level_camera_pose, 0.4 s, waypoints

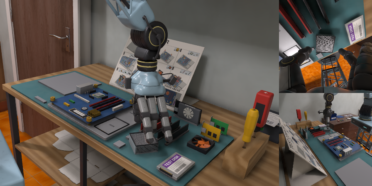R 46 422 751, 3 100 -9, 33 -10 -94, 88, tips 0 -57 176, 30 117 163, 0 54 178, -30 124 157. Base. Camera 514, 3 39 92, 100 -8 0
R512605438503600491533490406088t500500500i500500500m500500500r500500500 B500500500

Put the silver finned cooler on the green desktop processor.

R513608437503599490530490405088t500501500i500503497r500501500
